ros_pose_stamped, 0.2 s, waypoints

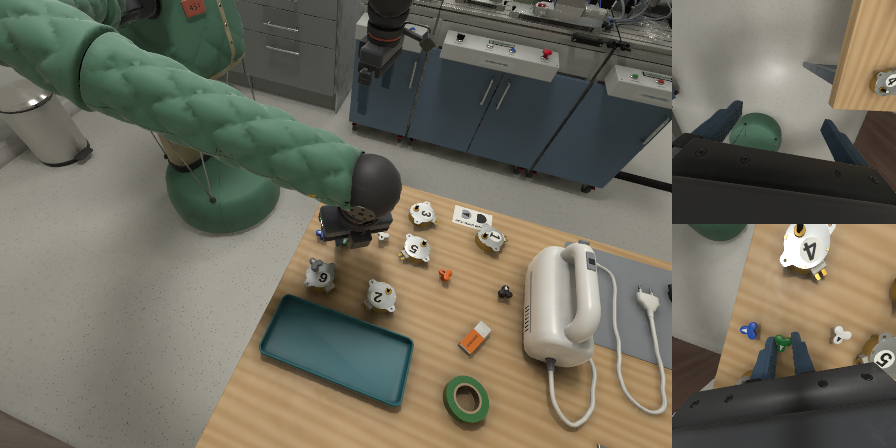R 875 -433 26, -18 18 -97, 72 69 0, 21. L 767 -124 125, 0 0 -100, 0 -100 0, 110. Camera 1015 -766 560, -26 53 -81, 86 50 5
right_pose: {position: {x: 0.8750, y: -0.4327, z: 0.0258}, orientation: {x: -0.389, y: -0.912, z: -0.049, w: 0.120}}
right_gripper: {position: 0.0211}
left_pose: {position: {x: 0.7672, y: -0.1244, z: 0.1245}, orientation: {x: -1.000, y: 0.000, z: 0.001, w: 0.001}}
left_gripper: {position: 0.1100}

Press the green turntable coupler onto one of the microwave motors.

right_pose: {position: {x: 0.8739, y: -0.4336, z: 0.0512}, orientation: {x: -0.390, y: -0.912, z: -0.049, w: 0.120}}
right_gripper: {position: 0.0005}
left_pose: {position: {x: 0.7672, y: -0.1245, z: 0.1245}, orientation: {x: -1.000, y: 0.000, z: 0.000, w: 0.001}}
